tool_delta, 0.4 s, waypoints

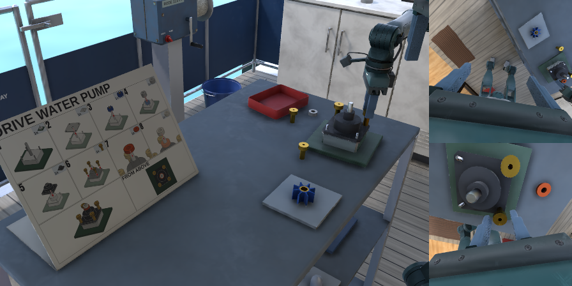R 434 546 1056, 0 100 1, 16 -1 99, 38. L 334 242 614, 0 100 0, -9 0 100, 110. Base. Camera 1510, 0 53 85, 100 -1 0

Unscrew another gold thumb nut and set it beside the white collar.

R500499500500499611500 L500500499 B500500500
